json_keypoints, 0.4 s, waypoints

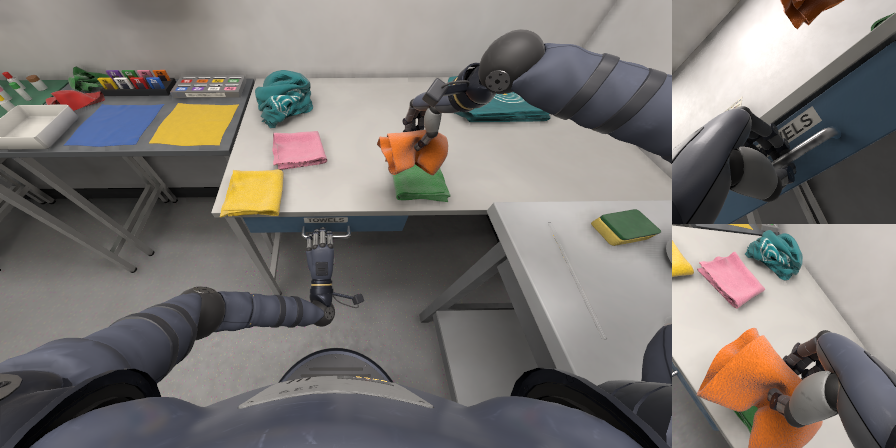R 579 -180 1022, 0 0 -100, 91 42 0, 18, tips 19 35 123, 20 68 125, 4 68 124, -12 65 122, -28 66 109. L 514 26 730, 96 1 -28, -28 0 -96, 1, tips 16 -40 121, 20 -54 122, 4 -59 123, -12 -60 121, -28 -62 109. Base. Head 0 56. Camera 123 0 1373, 56 0 -83, 0 -100 0
{"right": {"points": [579.2, -179.6, 1141.7, 561.9, -187.7, 1021.7, 596.0, -171.7, 1021.7], "thumb": [19.2, 35.3, 122.5], "index": [19.9, 68.1, 125.0], "middle": [3.8, 67.8, 124.4], "ring": [-12.2, 64.7, 121.8], "little": [-27.7, 66.3, 109.3]}, "left": {"points": [398.9, 24.9, 762.9, 511.3, 26.1, 719.4, 517.2, 26.2, 740.0], "thumb": [16.0, -40.1, 121.3], "index": [20.2, -54.1, 122.4], "middle": [4.2, -59.0, 123.0], "ring": [-12.5, -59.5, 121.5], "little": [-27.9, -61.9, 108.7]}, "base": [0.0, 0.0, 0.000], "head": [-0.001, 0.976]}

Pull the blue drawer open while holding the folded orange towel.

{"right": {"points": [578.4, -179.4, 1142.6, 567.0, -184.4, 1022.6, 588.2, -174.7, 1022.5], "thumb": [17.0, 48.4, 117.7], "index": [20.5, 58.2, 122.6], "middle": [4.2, 65.5, 123.5], "ring": [-13.0, 64.6, 121.2], "little": [-27.6, 66.9, 109.2]}, "left": {"points": [397.7, 24.5, 765.3, 510.4, 25.5, 722.8, 515.9, 25.6, 742.1], "thumb": [17.5, -53.4, 116.3], "index": [20.5, -51.0, 121.8], "middle": [4.2, -57.3, 123.1], "ring": [-12.5, -57.5, 121.5], "little": [-27.9, -59.8, 108.8]}, "base": [0.1, 0.0, 0.000]}
